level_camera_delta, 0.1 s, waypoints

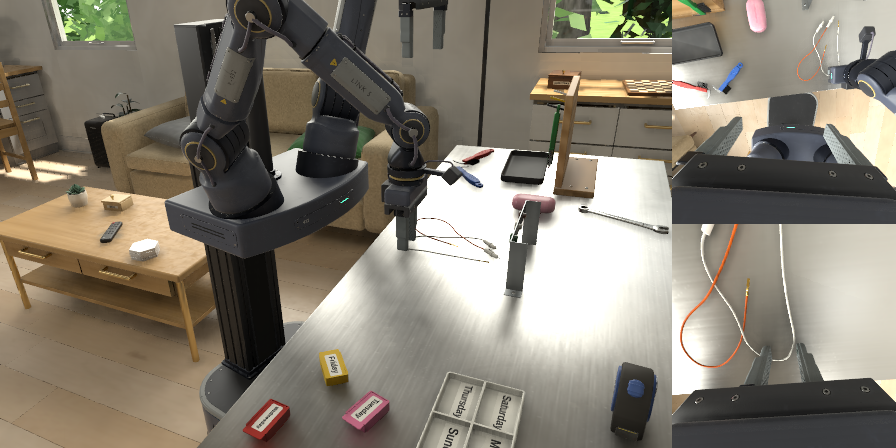R 110 470 904, 0 100 1, -44 1 -90, 33. L 166 142 1095, 0 100 0, -62 0 -79, 110. Camera 487, -2 43 90, 100 6 0

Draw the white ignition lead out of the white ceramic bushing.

R499485500500500500500 L500500500
